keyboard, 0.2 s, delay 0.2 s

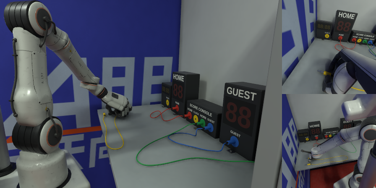R -130 365 1047, -2 90 44, 100 0 5, 11, tips 25 43 154, 25 90 156, 9 61 105, -14 57 94, -30 55 85. Base. Camera 363, 0 22 98, 100 0 0

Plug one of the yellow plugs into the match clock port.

> r2 e2 x7 thumb 1 6 -1 index 2 -6 -1
